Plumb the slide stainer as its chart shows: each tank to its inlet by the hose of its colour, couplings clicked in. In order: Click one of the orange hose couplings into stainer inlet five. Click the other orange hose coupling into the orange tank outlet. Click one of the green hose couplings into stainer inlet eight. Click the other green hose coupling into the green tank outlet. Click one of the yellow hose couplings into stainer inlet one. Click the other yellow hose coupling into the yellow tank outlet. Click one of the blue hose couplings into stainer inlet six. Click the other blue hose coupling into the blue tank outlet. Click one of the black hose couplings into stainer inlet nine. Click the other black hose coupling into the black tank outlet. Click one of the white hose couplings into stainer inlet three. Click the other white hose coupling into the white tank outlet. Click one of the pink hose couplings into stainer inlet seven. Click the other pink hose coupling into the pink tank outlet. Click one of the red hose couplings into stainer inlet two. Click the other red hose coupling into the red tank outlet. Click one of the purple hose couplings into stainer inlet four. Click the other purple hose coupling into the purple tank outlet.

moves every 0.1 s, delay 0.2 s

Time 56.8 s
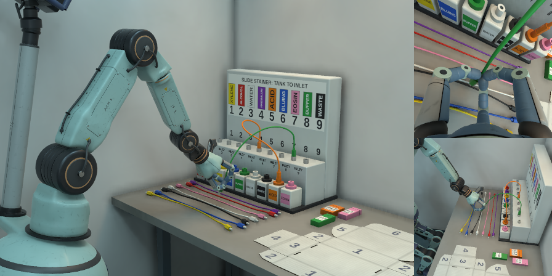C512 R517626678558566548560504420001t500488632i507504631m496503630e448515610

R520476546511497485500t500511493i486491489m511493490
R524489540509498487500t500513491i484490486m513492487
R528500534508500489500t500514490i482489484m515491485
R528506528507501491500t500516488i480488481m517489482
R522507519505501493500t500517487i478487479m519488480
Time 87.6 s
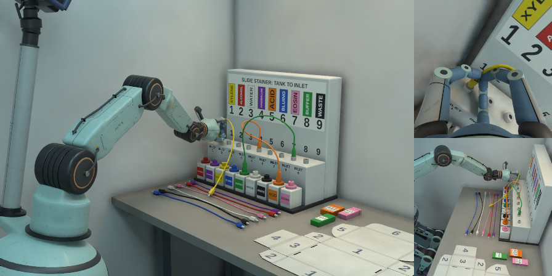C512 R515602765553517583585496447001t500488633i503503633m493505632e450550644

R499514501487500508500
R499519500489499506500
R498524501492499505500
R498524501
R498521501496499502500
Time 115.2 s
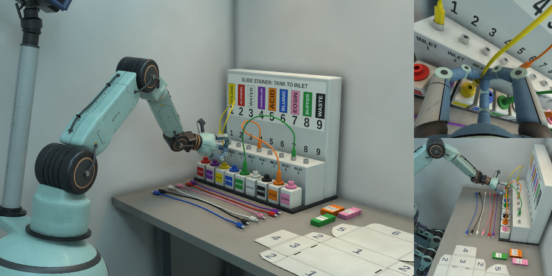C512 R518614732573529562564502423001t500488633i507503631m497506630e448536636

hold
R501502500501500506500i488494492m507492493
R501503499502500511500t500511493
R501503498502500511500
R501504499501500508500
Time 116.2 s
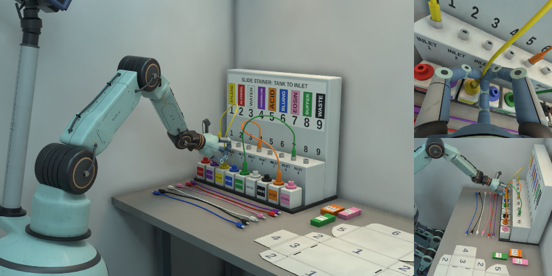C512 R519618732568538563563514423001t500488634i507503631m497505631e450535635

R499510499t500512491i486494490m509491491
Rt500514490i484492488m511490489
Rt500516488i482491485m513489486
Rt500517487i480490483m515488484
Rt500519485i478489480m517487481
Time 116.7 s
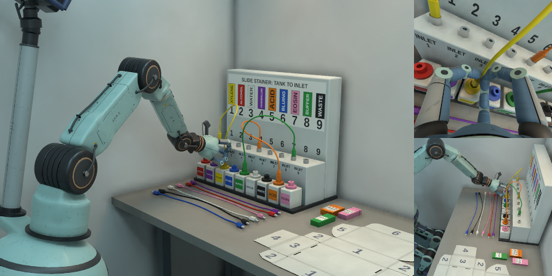C512 R519619732568538563563514424001t500488633i507502631m497505630e450536636

Rt500520483i477488477m519486478
R499507501
R499508501t500520483
R499511501m519486479
R500515501
R500520501
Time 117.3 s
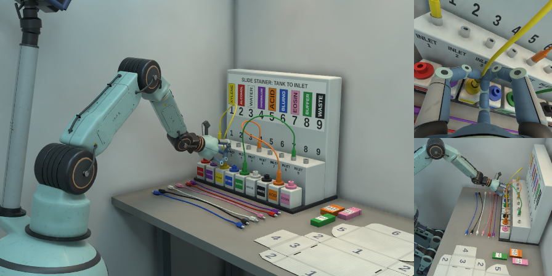C512 R519619732568537563563514424000t500488633i507502630m497505630e450537636

R500521500
R499522500t500520484
R499521500498500501500
Ri477489478
hold
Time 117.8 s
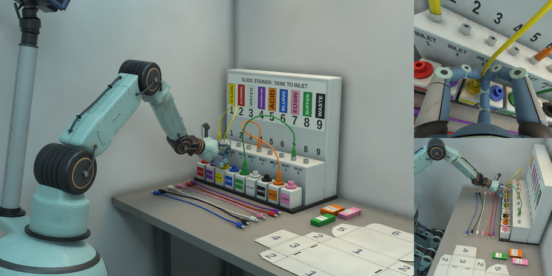C512 R519621732568536563563515423001t500488633i507502630m498506630e450538637

R500519499
R500512500
R500504500
R500500500
R500497500
hold
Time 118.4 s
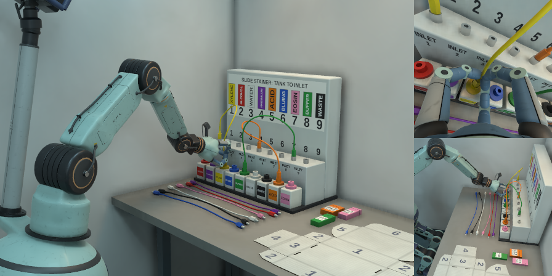C512 R519620732568538563563514423000t500488633i507502630m498506630e450537636

R499499500
Rt500517487i480491483m515487484
Rt500513490i484493488m511490489
Rt500513491i485494489m511490490
R500503500t500515489i483492486m513488487
R500507500t500513490i484493488m512490489
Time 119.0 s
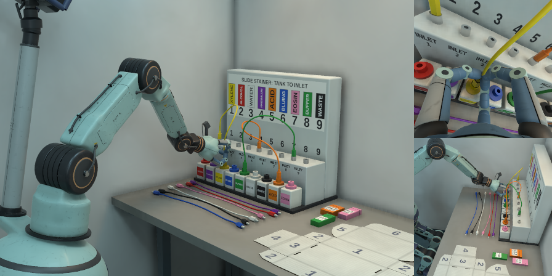C512 R519620732568538563563514423000t500489633i506502631m497506630e450537636

Rt500510492i489496491m507493492
R500505500t500502496i499502498m497498498
R500503500t500495499i507506501m490503502
R500501500t500495499i508507502m488503502
R499499500t500495499i509506502m489503503
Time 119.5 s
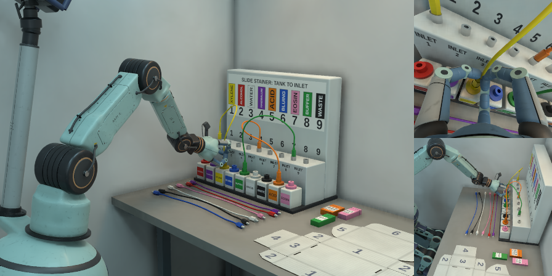C512 R519620732568538563563514423005t500487633i508504631m495507630e450537636

R499498499t500497500i504503501m490501503
R496497497t500499501m492500503
R492495493501501500500i499499500m494499502
R487492487t500501500m496498501
R484489480500501500500t500495500i504502500m495501500
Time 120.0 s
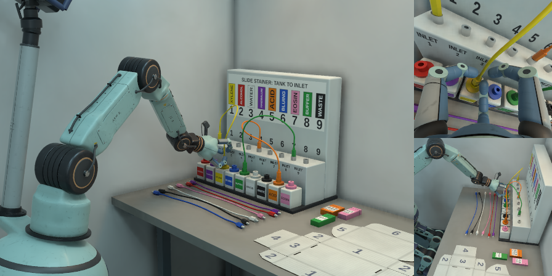C512 R517619731568538562563514423021t500482633i515509632m483510633e449535635

R486492471497501500500t500494499i506503500m497503499
R490497462495501501500t500494500
R499505453491501502500
R507512445487500501500
R510515438483498501500
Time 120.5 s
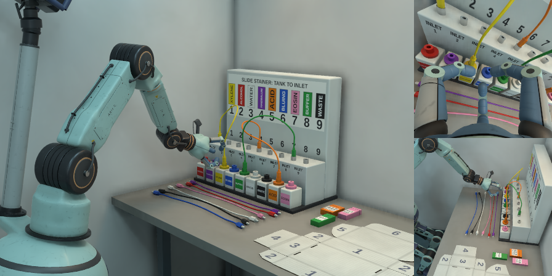C512 R511617710569544558561507421031t500476633i520512632m479512632e445523626

R511517434479495501500
R512517433475491501500
R513517434473487501500
R511515439473484502500
R510514443473482503500
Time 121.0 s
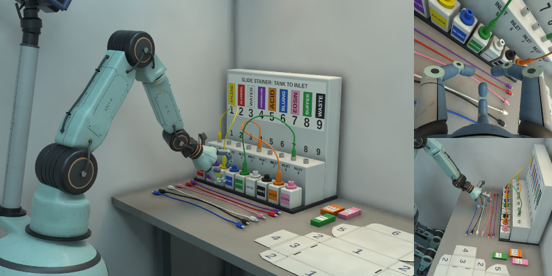C512 R516626678561564546571480433032t500476633i521512632m479512632e448515611

R510513448473480504500
R510513452475479505500
R509511460478480506500
R508509464481481506500
R507509467483481506500
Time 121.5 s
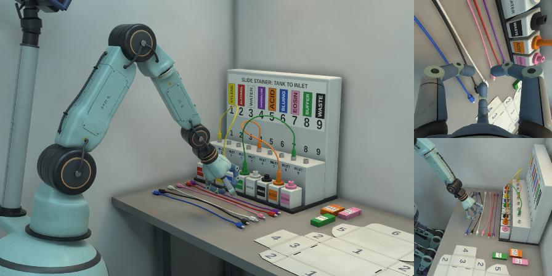C512 R520633651541586530591464477032t500476633i521512632m479512632e450512602

R507508471485480507500
R507507474486480508500
R506507475486480508500
R505509478486480508500
R504512482488480509500
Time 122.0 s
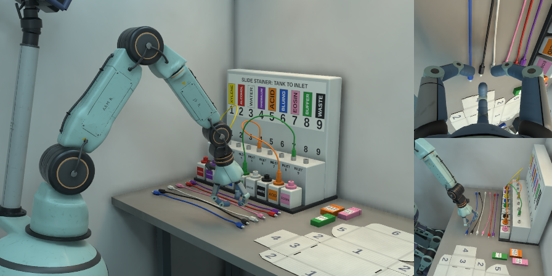C512 R523638635521597515595476522032t500476633i521512632m479512632e457514599

R503514488490482510500
R503514494491484509500
R502512498494488506500
R500508500497492504500
R500504500498496502500
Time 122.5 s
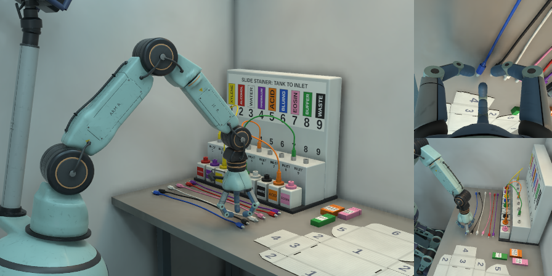C512 R524645629501600501584498554032t500476633i521512632m479512632e466522602

hold
R500500500500500500500
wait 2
R499503502501502498500
R498507505503505496500
R497511507504506495500
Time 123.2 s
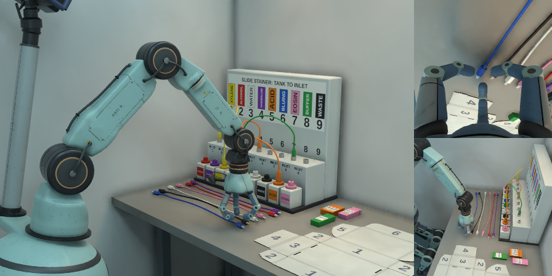C512 R524646629501600500583500556032t500476633i521512632m479512632e467523603

R497514508503505496500t500506500i495497500m505497500
R498515506502503498500i491495500m510495500
R499513503501501499500t500506500i491495500m509495500
R500507501t500504500i495498500m504497500
Ri497499500m503498500
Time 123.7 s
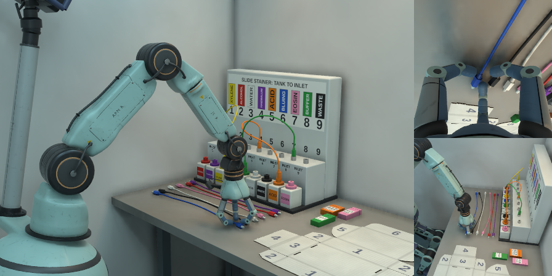C512 R523653632507600505587492549021t500481633i516509633m484509633e468525605

Rt500499500i498499499m503498499
R501502500t500502498i493496496m507495495
Rt500506497i490494493m511493492
Rt500507497i490494493m511493492
Rt500504498i494496496m506496497
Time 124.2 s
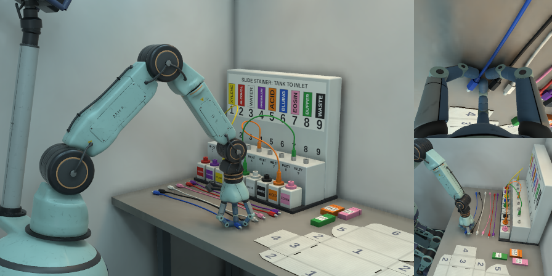C512 R523654632507600505587491549009t500484631i509505631m491506631e468525605

Rt500501500i497498499m502499500
Rt500501501i498499500m501499501
Rm501499500
Rt500502499i497498498m502498499
Rt500504498i494496496m505497497
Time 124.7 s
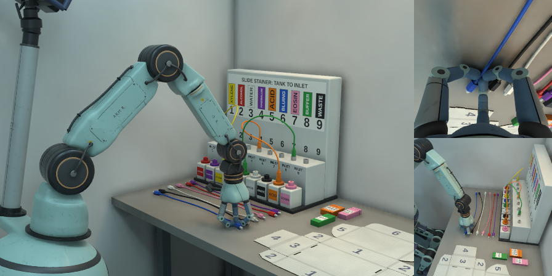C512 R523654632507600505587491549003t500486631i507504631m494504630e468525605

R500497500502503498500t500508496i490494492m509494493
R500492500503507496500i490494492m509494493
R499486500506511493500t500505498i493496496m505496496
R499480500508514490500t500505498m506496496
R500474499511518487500
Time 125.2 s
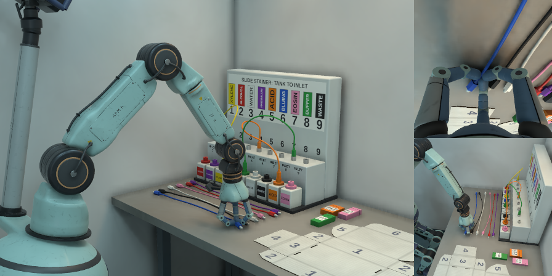C512 R523651632512599507589486543001t500487631i506504630m495503630e465522603

R500470500513520486500t500506497i492495495
R502468501515521486500
R503466502516521486500
R505465502517520486500
R506465503518519486500m507496495
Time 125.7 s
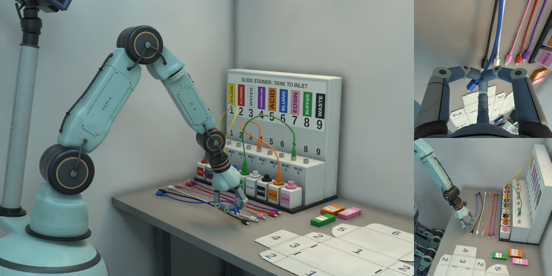C512 R525634633544587522590456498002t500487632i506504632m495503631e451510597

R508463504519518486500t500507496i491495493m508495494
R510461505520518486500t500506497i492495494m507496495
R511459509522517486500
R511459516523514487500t500507496i490494493m508495494
R508463531524511489500t500509495i489493491m510494492
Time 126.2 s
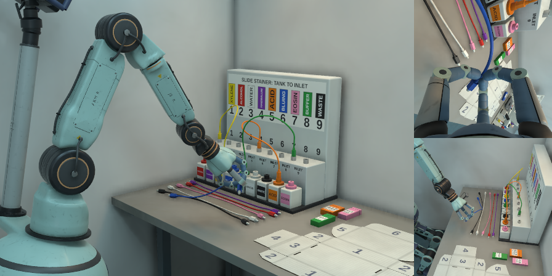C512 R530612636572562529567445451001t500487632i506504632m495503631e440504592

R505469545524508490500t500510494i487492490m512493490
R500480555523505493500t500511492i485491487m513492488
R496490561522502495500t500513491i483490485m515491486
R494495564520500497500t500514490i482489483m516490484
R494497563517499498500
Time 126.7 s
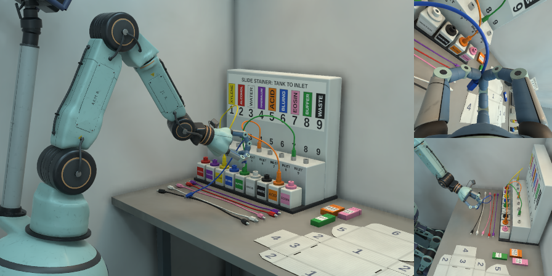C512 R532597661585535539551464422001t500488632i506504632m496503631e441507599

R495497563516498498500
R497498561515497498500
R506499553512498497500
R516500542509500497500
R526502531507501497500
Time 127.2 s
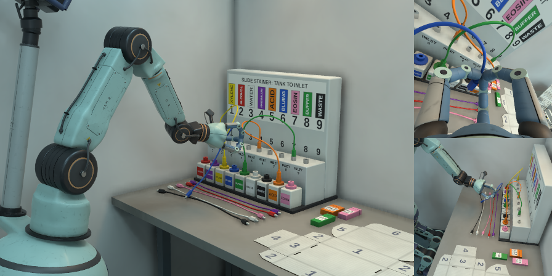C512 R531595694585519549552486416000t500488632i506504632m496503631e447517616

R532504522506502497500
R533504516505503497500
R530504513503502497500
R528503511502501498500t500512492i483490486m514491487
R526502510t500510493i486492488m512492489
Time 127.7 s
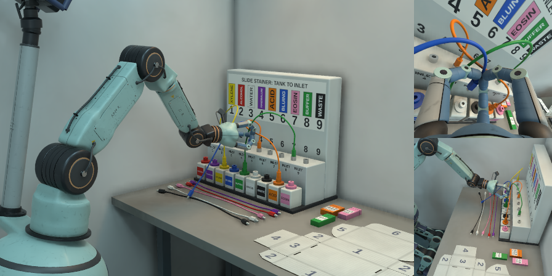C512 R547596706588510547547492412000t500488632i506504632m496503631e456530626

R524502510t500512492i484491486m514491487
R522502510t500511493i485491488m513492489
R518502508t500507496i490494493m508495494
R512501505499499500500i491494494m507495494
R506500502
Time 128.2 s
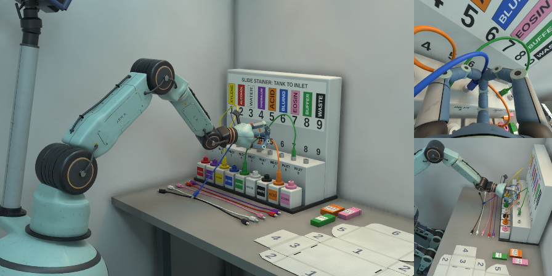C512 R558597711588509546547493412001t500488632i506504632m496503632e461539629

hold
hold
hold
R499503500500501503500t500509495i488493491m510494492
R499505499500501506500t500509494m510494491
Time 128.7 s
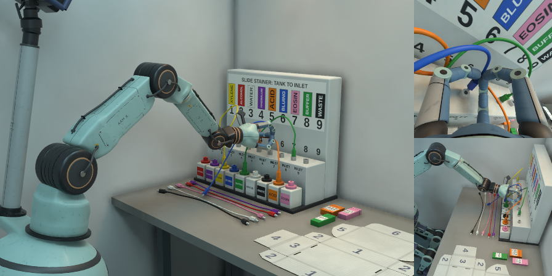C512 R561597712588509547548492413001t500487632i506504632m496503632e462539629

R501505499i488493490m510493491
R502505500500500502500t500509494
R502505500
R502504500
R501506500
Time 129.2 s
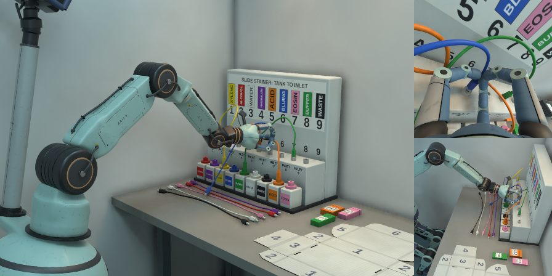C512 R561600712587514547548495412001t500488632i506504632m496503632e462539629

R499509500
Rt500510493i486492489m511493490
Rt500512492i484490486m514491487
R500505501t500514490i482489483m516490484
Rt500516489i480488481m518489482
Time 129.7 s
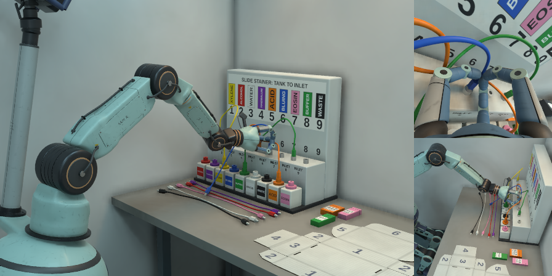C512 R561601711587514546547495412001t500488632i506504632m496503632e463540629

R500505500499500501500t500518486i477486476m521487477
R499506500496500505500t500519485i476486475m521487476
R498507499494500509500
R497510499493500512500
R498514500493500513500
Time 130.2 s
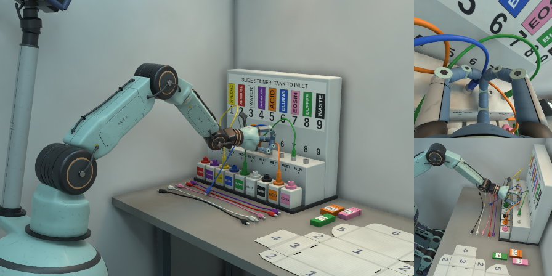C512 R561602711587519546548495412000t500489632i506504632m496503632e462539629

R499519501494499511500
R499525501495499509500
R500523501
R499523500497500503500
R499523500
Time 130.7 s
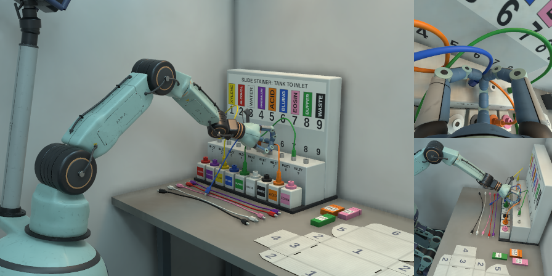C512 R560604711582537544549496413000t500489631i506503632m496504631e461537627

hold
R499522500t500516488i478487478m520487479
R499514500t500514490i481489482m517488483
R499505500t500512492i483490485m515490486
R499500500i483490486
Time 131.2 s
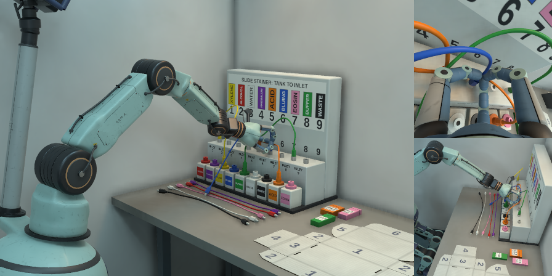C512 R560604711582537543548496413000t500489631i506503632m496504631e461537627

R500497500i483490484
R500496500t500513491i482489484m516489485
Rm516489484
Rt500514490i481489482m517489483
Rt500515489i480489481m518488482
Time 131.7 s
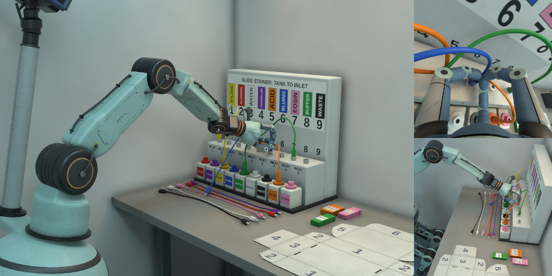C512 R560603711581539543549495413000t500489632i506503632m496504632e461536627

Rm518488481
Rt500516488i479488479m519488480
R500502499
R499506499m519487479
Rt500512491i484491484m514490485
R500504500t500503497i496498495m502497495
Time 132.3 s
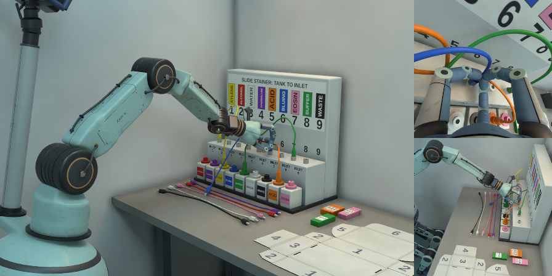C512 R560603711581539543549495413000t500489632i506503632m496504632e461536627

R500502501t500496500i507504500m492503500
R500500500t500495501i509505501m489505501
R499499500t500495501i510504501m490505502
R499497500t500496501i506503501m494503501
R496498499i502501501m498501501
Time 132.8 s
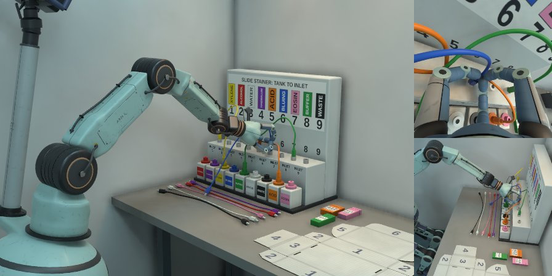C512 R560603711581539543549495413014t500485632i513508632m487507632e461535627

R492499496t500504500i496498500m504498500
R488499495t500506500
R486499495500500499500i495497500m504497500
R485499496501500497500t500501499i497498498m503498498
R485499498502500495500t500507495i490494493m510494493
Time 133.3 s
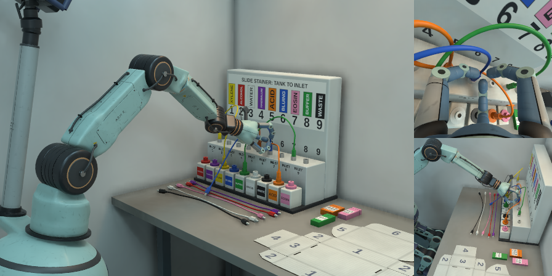C512 R556602710581539543549495413011t500487633i512507633m488507633e458532625

R485498500503500493500t500502499i496498498m504498498
R484499500503500492500t500507496i491495494m509495494
R478499498503500492500t500498503i502502503m498502503
R470498497503500493500t500497503
R466498495
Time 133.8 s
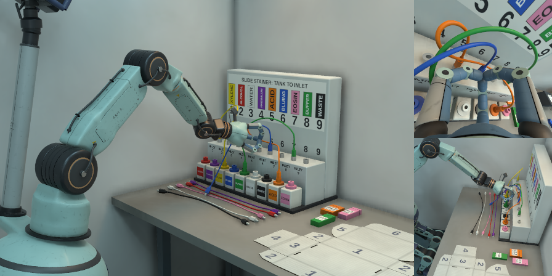C512 R548601709585528545548493413000t500492630i507504630m493503630e454529626

R466498494
R473499494
R482500496500500501500
R491500499t500501499
R497500500
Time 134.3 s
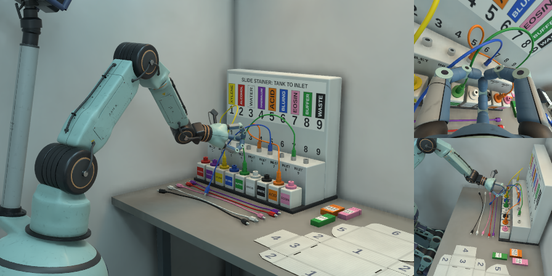C512 R531600706586523545548493413005t500488633i509505633m491505632e448524624

hold
hold
R494500496
R485500492500501500500t500494500i505503500m495503500
R474502488t500487500i512506500m488507500
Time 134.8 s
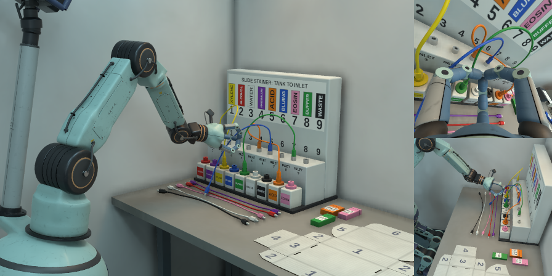C512 R529600705586523545548493413005t500489632i509505633m491505632e447523624

R463505485499499501500i511506500
R454512482497495504500
R448520482495492508500
R452531486492491511500
R460543491490490513500
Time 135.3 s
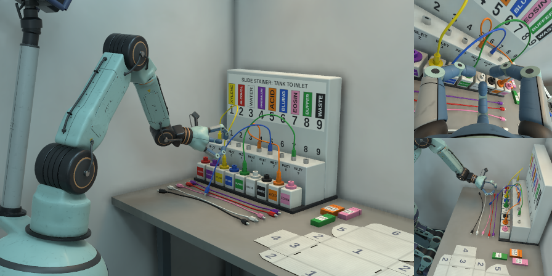C512 R510604698583528548552493415030t500477632i520511633m480511632e440516619

R472553498489490515500
R484557503488490517500
R495550510489491516500
R503539516492492514500
R508529519494492512500
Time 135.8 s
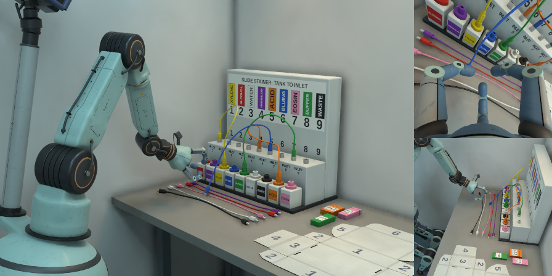C512 R494630697563557554568494427032t500476632i521512633m479512633e442520624

R510519519496493509500
R509510515497495506500
R506506509498497504500
R503502504
hold
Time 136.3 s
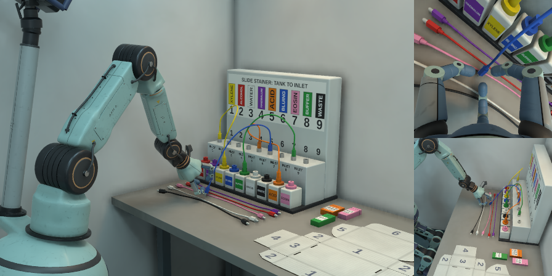C512 R498642706545571554577500436032t500476632i521512633m479512633e448527628

R500500500500500501500
hold
R500500500500500500500
hold
R502499500502502499500
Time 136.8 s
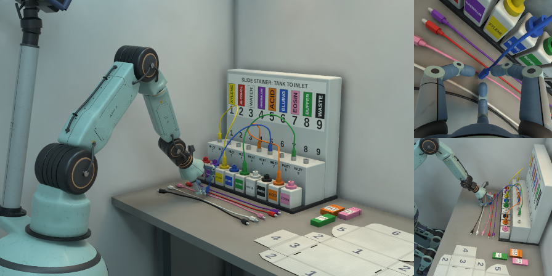C512 R498643706544572554577501436032t500476632i521512633m479512633e449527628

R506499501504504498500
R510500501505505497500
R513501502505506497500t500506500i495497500m505497500
R512503504t500501500i499499500m501500500
R508505505t500504499i495497498m505498498
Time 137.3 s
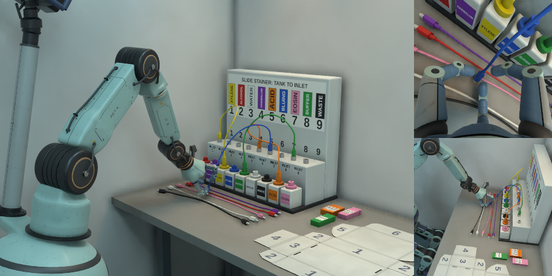C512 R503643707551566555572502431027t500479632i519511633m481511633e450529629

R504504503501500500500t500504500i495498500m504498500
Rt500504500i496498500
Rt500503501i497498501m503498501
Rt500503500i496497500m504498500
Rt500504500i496497500m504497500
